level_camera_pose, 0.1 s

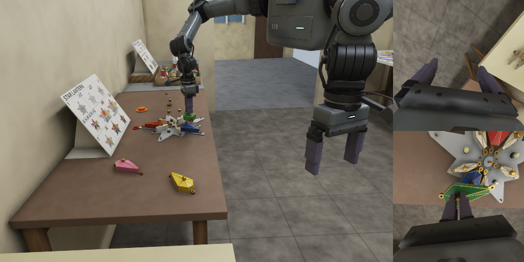R -50 424 1252, 0 100 -1, -25 1 97, 12. L 271 301 521, 0 100 0, -93 0 -36, 94. Base. Camera 545, -1 39 92, 100 4 0
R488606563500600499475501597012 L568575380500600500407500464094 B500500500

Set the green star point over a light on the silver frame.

R486606574500600500517500599000
